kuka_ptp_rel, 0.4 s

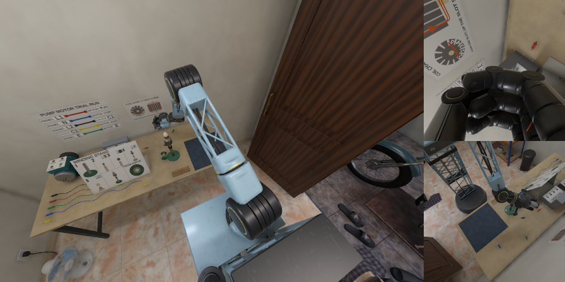R joints -8 58 -4 90 -66 -41 -107, 940 241 293, 56 63 -54, -73 7 -68, 0, tips 0 9 157, 30 -24 124, 0 -18 118, -30 -25 119. Torso joints 749. Base. Camera 9 172 1092, 57 -26 -78, -42 -91 0

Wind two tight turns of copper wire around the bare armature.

PTP_REL {A1 -5.21, A2 -4.64, A3 -3.18, A4 12.16, A5 21.46, A6 -8.09, A7 -29.32}
